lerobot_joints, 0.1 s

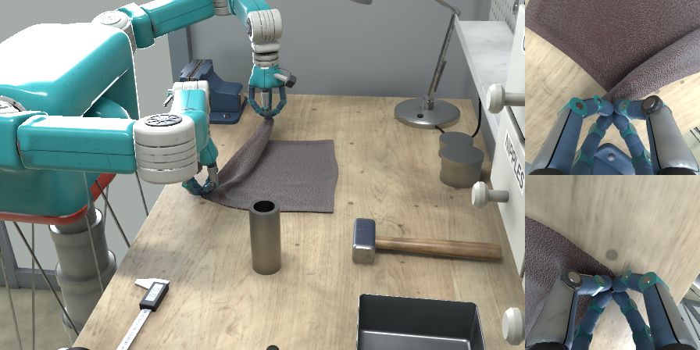R joints 91 29 -80 114 89 -82 -45, 322 -22 10, 0 0 -100, -85 52 0, 4, tips 0 -10 118, 8 0 117, 0 8 117, -9 0 118. L joints 88 63 -74 111 -81 87 -21, 431 222 85, 0 0 -100, 5 -100 0, 4, tips 0 10 120, 8 0 119, 0 -7 118, -7 0 118. Torso joints 417. Camera 662 -1116 696, -16 85 -50, 99 16 -4
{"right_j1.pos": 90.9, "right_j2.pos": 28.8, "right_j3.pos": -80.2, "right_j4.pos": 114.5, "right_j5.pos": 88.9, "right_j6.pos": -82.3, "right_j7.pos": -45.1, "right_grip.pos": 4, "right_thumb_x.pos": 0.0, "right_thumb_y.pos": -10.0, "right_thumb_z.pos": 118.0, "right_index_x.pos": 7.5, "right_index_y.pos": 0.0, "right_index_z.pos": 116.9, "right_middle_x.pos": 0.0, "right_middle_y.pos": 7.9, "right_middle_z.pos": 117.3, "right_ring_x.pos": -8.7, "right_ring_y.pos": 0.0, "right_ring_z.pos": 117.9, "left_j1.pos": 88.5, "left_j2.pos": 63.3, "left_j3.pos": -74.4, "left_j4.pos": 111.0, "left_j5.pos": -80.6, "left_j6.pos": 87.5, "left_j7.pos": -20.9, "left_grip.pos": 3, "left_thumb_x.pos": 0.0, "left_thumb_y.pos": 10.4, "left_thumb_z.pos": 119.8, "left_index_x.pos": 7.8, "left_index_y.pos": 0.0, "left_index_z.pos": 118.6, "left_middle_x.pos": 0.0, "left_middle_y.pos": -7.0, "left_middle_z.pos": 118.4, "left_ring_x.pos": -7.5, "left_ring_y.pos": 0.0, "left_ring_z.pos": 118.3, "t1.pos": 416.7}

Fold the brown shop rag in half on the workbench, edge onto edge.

{"right_j1.pos": 90.8, "right_j2.pos": 28.7, "right_j3.pos": -80.3, "right_j4.pos": 114.0, "right_j5.pos": 88.7, "right_j6.pos": -82.3, "right_j7.pos": -45.4, "right_grip.pos": 0, "right_thumb_x.pos": 0.0, "right_thumb_y.pos": 7.0, "right_thumb_z.pos": 106.7, "right_index_x.pos": -17.4, "right_index_y.pos": 0.0, "right_index_z.pos": 97.6, "right_middle_x.pos": 0.0, "right_middle_y.pos": -16.3, "right_middle_z.pos": 97.8, "right_ring_x.pos": 16.6, "right_ring_y.pos": 0.0, "right_ring_z.pos": 97.4, "left_j1.pos": 88.5, "left_j2.pos": 63.3, "left_j3.pos": -74.4, "left_j4.pos": 110.9, "left_j5.pos": -80.6, "left_j6.pos": 87.5, "left_j7.pos": -21.0, "left_grip.pos": 0, "left_thumb_x.pos": 0.0, "left_thumb_y.pos": -10.5, "left_thumb_z.pos": 104.6, "left_index_x.pos": -19.1, "left_index_y.pos": 0.0, "left_index_z.pos": 96.2, "left_middle_x.pos": 0.0, "left_middle_y.pos": 20.0, "left_middle_z.pos": 95.2, "left_ring_x.pos": 19.5, "left_ring_y.pos": 0.0, "left_ring_z.pos": 96.0, "t1.pos": 416.6}
